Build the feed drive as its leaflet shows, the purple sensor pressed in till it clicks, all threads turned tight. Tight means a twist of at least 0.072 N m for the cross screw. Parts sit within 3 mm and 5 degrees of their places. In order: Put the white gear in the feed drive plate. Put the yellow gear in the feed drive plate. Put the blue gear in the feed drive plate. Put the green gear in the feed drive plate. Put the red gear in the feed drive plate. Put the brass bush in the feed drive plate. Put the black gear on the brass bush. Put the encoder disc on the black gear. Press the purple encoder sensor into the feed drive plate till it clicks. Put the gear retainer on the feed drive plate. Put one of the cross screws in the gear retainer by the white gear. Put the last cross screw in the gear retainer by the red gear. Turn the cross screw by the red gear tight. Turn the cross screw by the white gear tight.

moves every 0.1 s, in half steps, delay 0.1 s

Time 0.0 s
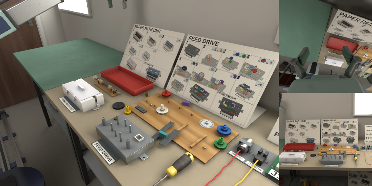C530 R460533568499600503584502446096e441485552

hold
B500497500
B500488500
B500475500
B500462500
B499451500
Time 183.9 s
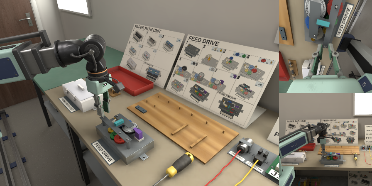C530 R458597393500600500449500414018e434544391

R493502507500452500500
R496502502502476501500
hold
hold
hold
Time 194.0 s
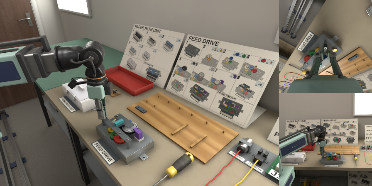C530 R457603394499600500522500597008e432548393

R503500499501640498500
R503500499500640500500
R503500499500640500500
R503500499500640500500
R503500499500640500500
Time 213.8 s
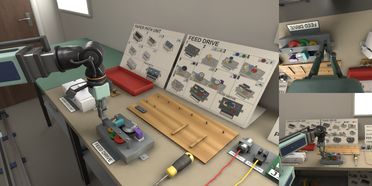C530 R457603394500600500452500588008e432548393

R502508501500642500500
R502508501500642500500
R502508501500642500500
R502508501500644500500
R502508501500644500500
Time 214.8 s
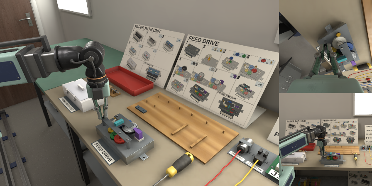C530 R457603394500600500600500505008e432548393

R503508499500644500500
R501508498500644500500
R501508498500636500500
R500510500500598500500
R500508500500554500500
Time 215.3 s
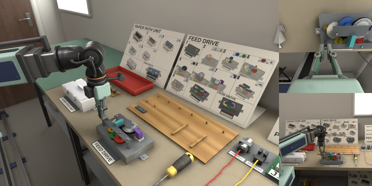C530 R457603394500600500557500418008e432548393

hold
hold
hold
hold
R500504500500502500510
R500500500500494500508
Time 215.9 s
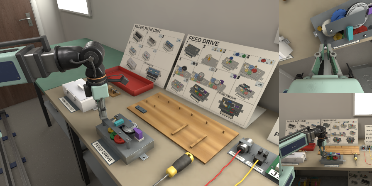C530 R457603394500600500537500407008e432548393

R500500500500456500500
R500500500500412500500
R501500498500378500500
R500500500500364500500
R500500500500360500500
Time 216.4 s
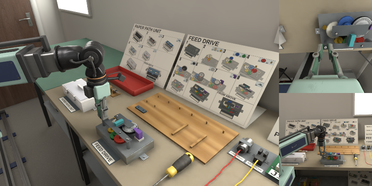C530 R457603394500600500570500429016e432548393

R500500500500360500500
R500500500500358500500
R500500500500358500500
R500500500500358500500
R500502500500366500500
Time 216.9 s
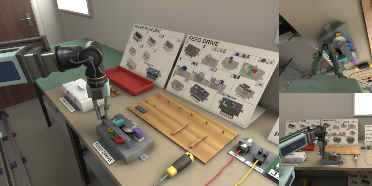C530 R457603394500600500597500523016e432548392

R500504500500404500500
R500508500
hold
R503508499
R503508499500500500492
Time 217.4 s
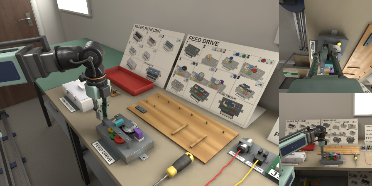C530 R457603394500600500565500576016e432548392

R503508499500500500492
R503508499500500500492
R502508501500500500490
hold
hold
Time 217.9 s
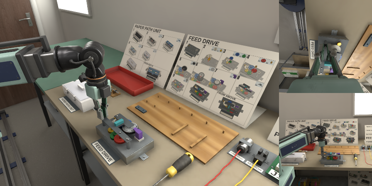C530 R457603394500600500565500576008e432548392

R503508499500526500500
R503508499500570500500
R502508501500612500500
R502508501500634500500
R502508501500642500500
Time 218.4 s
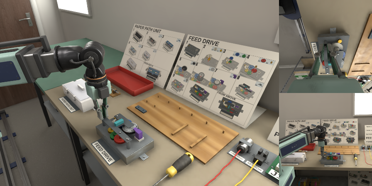C530 R457603394500600500584500554008e432548392

R502508501500644500500
R502508501500644500500
R502508501500644500500
R502508501500644500500
R503508499500646500500
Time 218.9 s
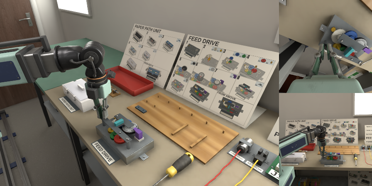C530 R457603394500600500590500457008e432548393

R501508498500620500500
R501508498500578500500
hold
hold
hold
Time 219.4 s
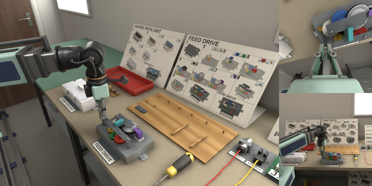C530 R457603395500600500538500408008e432548393

hold
R500500500500500500500
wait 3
R500500500500500500510
hold
hold
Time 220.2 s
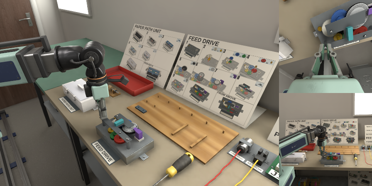C530 R457603394500600500537500407011e432548393

hold
hold
R500484500500502500500
R500464500
R503438499
R509420501500500500517
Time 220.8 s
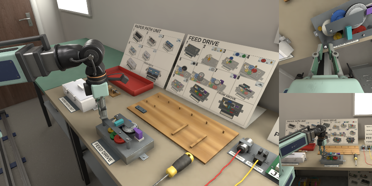C530 R457601395500600500536500407018e432546393

R528408502500492490500
R548402504500482476534
R567402504500474464500
R579404505499472458531
R574416504497474462500
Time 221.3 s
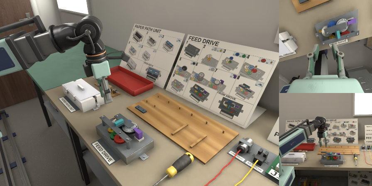C530 R464582395511599501543496410050e433531393

R562432505497480469500
R538458504497486479500
R521478502
R507494500
hold
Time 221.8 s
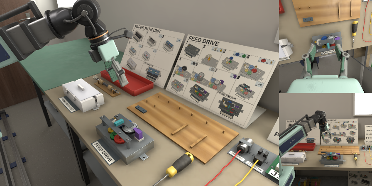C530 R475569396530595502553485417060e434523393

hold
hold
hold
hold
hold
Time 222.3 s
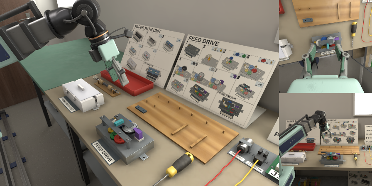C530 R475569396531595502553484417060e434523393

hold
hold
hold
hold
hold
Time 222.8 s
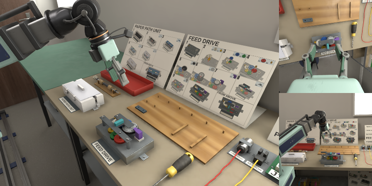C530 R475569396531595502553484417060e434523393

done
